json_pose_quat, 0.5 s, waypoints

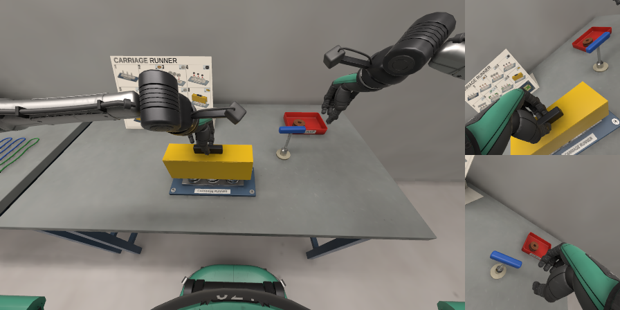R 526 -267 1019, 0 1 -100, 99 -15 0, 30, tips 15 25 125, 20 70 126, 4 69 125, -13 70 121, -28 71 109. L 431 78 978, 0 -3 -100, -100 6 0, 11, tips 16 -32 125, 21 -58 126, 4 -58 126, -13 -58 122, -28 -55 109. Base. Camera 139 2 1286, 65 2 -76, 2 -100 0
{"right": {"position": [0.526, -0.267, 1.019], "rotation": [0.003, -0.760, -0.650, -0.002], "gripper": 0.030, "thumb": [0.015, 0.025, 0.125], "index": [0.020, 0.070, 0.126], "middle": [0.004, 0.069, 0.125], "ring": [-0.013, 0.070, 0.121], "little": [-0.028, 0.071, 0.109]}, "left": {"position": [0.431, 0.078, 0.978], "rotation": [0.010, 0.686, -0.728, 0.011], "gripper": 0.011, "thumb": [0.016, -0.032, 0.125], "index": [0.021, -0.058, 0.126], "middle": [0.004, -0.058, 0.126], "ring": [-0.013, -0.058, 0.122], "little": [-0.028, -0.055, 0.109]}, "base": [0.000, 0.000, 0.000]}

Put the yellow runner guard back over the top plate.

{"right": {"little": [-0.028, 0.072, 0.109]}, "left": {"position": [0.429, 0.077, 0.964], "rotation": [0.004, 0.686, -0.728, 0.016], "gripper": 0.000, "thumb": [0.015, -0.049, 0.119], "index": [0.020, -0.048, 0.122], "middle": [0.005, -0.054, 0.124], "ring": [-0.012, -0.056, 0.121]}}
